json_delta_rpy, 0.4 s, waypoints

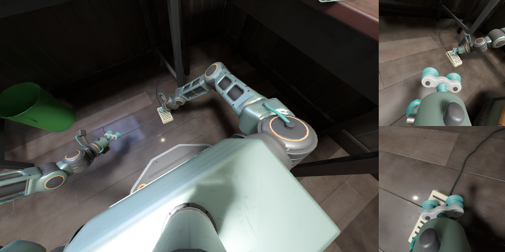R 636 -108 43, 51 34 -79, 55 -83 0, 40. L 487 186 246, 56 -63 -54, -69 -72 12, 40. Camera 101 -30 849, 35 -21 -91, -51 -86 0

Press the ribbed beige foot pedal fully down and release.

{"right": {"position": {"x": -24.4, "y": -15.2, "z": 65.5}, "rotation": {"roll": 0.1, "pitch": -0.1, "yaw": -0.1}}}
